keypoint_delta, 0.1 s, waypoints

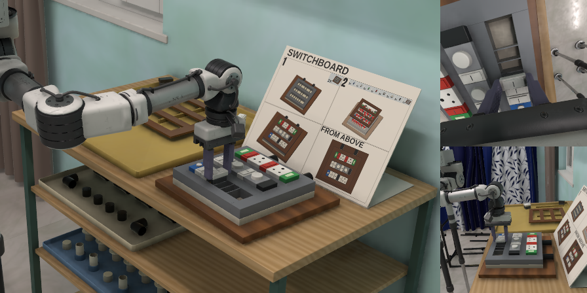R 28 730 1484, 0 100 1, -78 0 -63, 43. Base. Camera 818, 2 41 91, 100 -5 0

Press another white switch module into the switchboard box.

R500525500492499494508499506 B500500500
